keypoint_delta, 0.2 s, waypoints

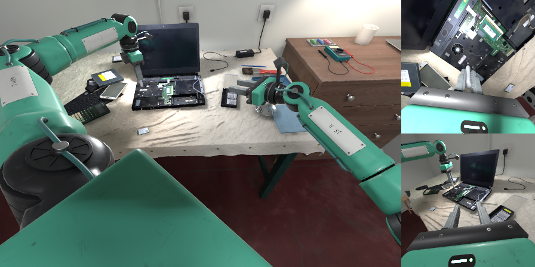R 127 388 554, -72 26 64, 67 0 75, 40. L -278 464 738, 2 100 -1, 57 -2 -82, 12. Camera 576, 0 76 65, 100 0 0

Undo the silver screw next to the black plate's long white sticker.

R500500500 L500500498484500507517499496
